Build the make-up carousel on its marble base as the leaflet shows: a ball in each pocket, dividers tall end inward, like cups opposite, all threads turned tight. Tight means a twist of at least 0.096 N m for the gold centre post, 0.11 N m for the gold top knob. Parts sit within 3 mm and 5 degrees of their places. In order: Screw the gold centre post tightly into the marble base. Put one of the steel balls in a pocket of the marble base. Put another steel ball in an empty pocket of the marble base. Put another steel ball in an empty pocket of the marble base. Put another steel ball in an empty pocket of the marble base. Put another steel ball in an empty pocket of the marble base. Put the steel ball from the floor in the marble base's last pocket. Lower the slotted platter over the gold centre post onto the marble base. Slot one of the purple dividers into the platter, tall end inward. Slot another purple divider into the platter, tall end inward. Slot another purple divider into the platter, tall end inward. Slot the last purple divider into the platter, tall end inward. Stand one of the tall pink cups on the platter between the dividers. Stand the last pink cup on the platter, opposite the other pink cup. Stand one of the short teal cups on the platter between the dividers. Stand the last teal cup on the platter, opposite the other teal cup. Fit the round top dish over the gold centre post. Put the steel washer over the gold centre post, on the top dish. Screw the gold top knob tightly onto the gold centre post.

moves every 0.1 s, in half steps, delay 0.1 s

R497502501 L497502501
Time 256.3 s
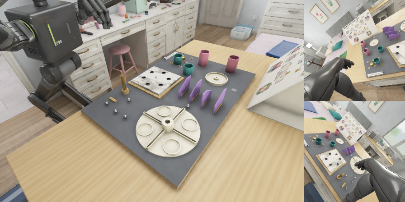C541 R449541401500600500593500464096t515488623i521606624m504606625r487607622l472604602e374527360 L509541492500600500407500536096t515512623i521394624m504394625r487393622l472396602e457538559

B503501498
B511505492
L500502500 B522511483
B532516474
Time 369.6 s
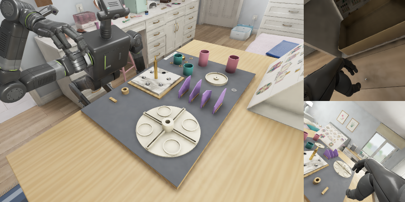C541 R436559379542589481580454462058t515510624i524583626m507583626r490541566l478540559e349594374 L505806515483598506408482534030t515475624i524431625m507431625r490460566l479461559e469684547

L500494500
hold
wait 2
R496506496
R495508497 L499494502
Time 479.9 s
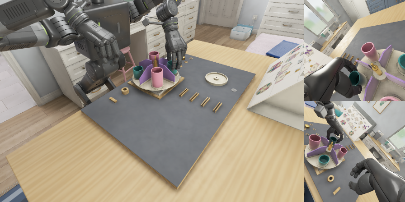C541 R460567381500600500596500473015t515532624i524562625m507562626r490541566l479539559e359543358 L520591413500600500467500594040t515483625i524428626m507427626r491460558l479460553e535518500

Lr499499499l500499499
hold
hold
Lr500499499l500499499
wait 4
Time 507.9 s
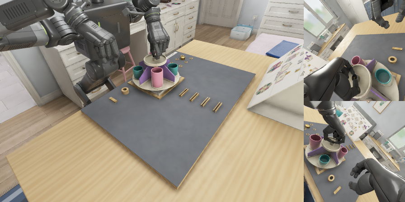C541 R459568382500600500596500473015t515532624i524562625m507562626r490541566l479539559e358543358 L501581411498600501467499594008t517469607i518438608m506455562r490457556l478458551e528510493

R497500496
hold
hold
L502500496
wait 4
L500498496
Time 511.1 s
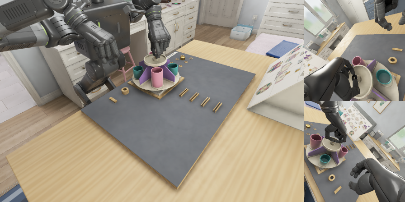C541 R459568382500600500596500473015t515532624i524562625m507562626r490541566l479539559e358543358 L502580411496600502466497594008t517470608i519439608m506455562r490457556l478458551e529510494

L499506497
R497500496 L498508499
L498510499
L501512498
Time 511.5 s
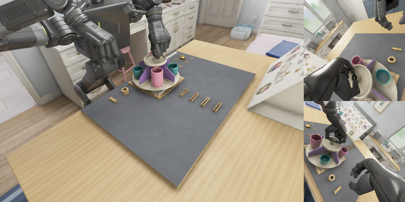C541 R459568382500600500596500473015t515532624i524562625m507562626r490541566l479539559e358543358 L502580411494600505466493594008t517470607i519439608m506455562r490457556l478458551e529511493

R495504497 L495502497500500500500t501494496i501507497
L496502498
hold
L502502496
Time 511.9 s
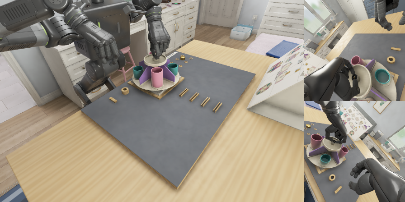C541 R459568382500600500596500473015t515532624i524562625m507562626r490541566l479539559e358543358 L501581411494600505466493594008t517469607i519438608m506455562r490457556l478458551e529511493

hold
hold
L502502496502500501500
hold
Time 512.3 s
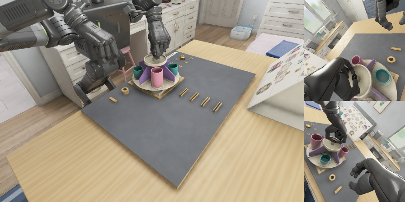C541 R459568382500600500596500473015t515532624i524562625m507562626r490541566l479539559e358543358 L501581411494600505466493594008t517469607i519438608m506455562r490457556l478458551e529511493

hold
hold
L502500496
L501498498
L501496498498500499500
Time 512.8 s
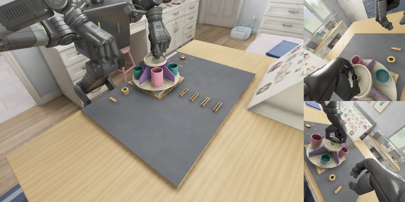C541 R459568382500600500596500473015t515532624i524562625m507562626r490541566l479539559e358543358 L502581411494600505466493594008t518469607i519438608m506455562r490457556l478458551e529512493

L500498500496500498500
R497500496 L500502500495500497500
hold
L499506497
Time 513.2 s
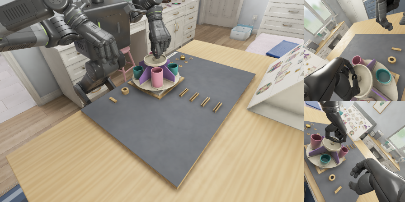C541 R459568382500600500596500473015t515532624i524562625m507562626r490541566l479539559e358543358 L502580411495600503466495594007t518469607i519438608m506455562r490457556l478458551e529511494

L497508496
L497510496
L497512496
L499516497
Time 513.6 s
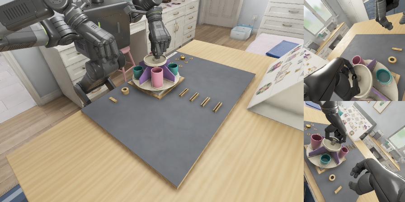C541 R459568382500600500596500473015t515532624i524562625m507562626r490541566l479539559e358543358 L502581411495600502466496594007t517469606i519438608m506455562r490457556l478458551e530512494

R495504497 L497502496
Lt501498500i500505499m500501501r500500501l500501501
Lm500501503r500501502l501501502
R498500495
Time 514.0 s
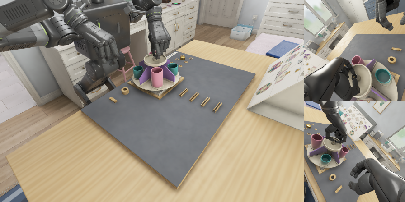C541 R459568383500600500596500473015t515532624i524562625m507562626r490541566l479539559e358543358 L502581411495600502466496594007t517468606i519439608m506455562r490457556l478458551e530512494

hold
Lm500500502r500500502l500500502
L502500496
L502502496
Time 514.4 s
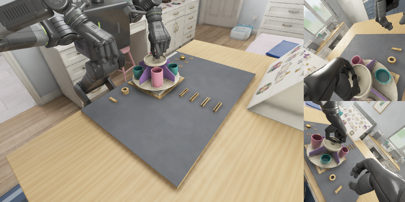C541 R459568383500600500596500473015t515532624i524562625m507562626r490541566l479539559e358543358 L502581411495600503466496594006t518469607i518439608m506456565r490458558l479459553e530512494

L501504498
L501506498
L501506498
L502506496
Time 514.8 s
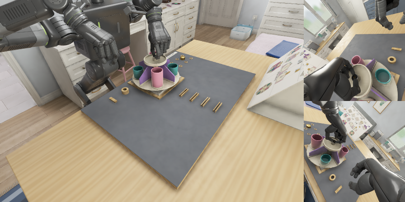C541 R459568383500600500596500473015t515532624i524562625m507562626r490541566l479539559e358543358 L502581411495600503466496594006t519469607i518439608m506456567r490458560l478459554e530512494

L499506497
L499506497
L499506497
hold
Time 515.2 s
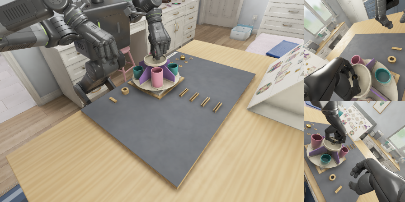C541 R459568383500600500596500473015t515532624i524562625m507562626r490541566l479539559e358543358 L502582411495600503466496594006t519469607i518439608m506456567r490458560l478459554e530512494

L499504497
L499504497
L499506497
L499506497
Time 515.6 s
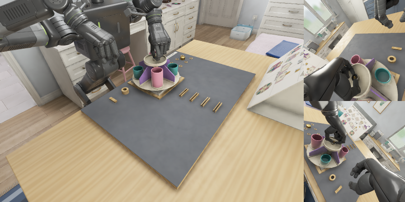C541 R459568383500600500596500473015t515532624i524562625m507562626r490541566l479539559e358543358 L502583411495600503466496594006t519469607i518439608m506456567r490458560l478459554e530512493

hold
hold
hold
L499502497
hold
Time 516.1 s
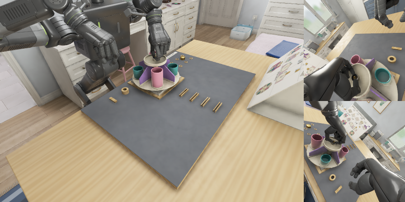C541 R459568383500600500596500473015t515532624i524562625m507562626r490541566l479539559e358543358 L502583411495600502466496594007t519469607i519439608m506456567r490458560l478459554e530513493

L499500497
L501498498
Lt498497498i500504498
L501498498
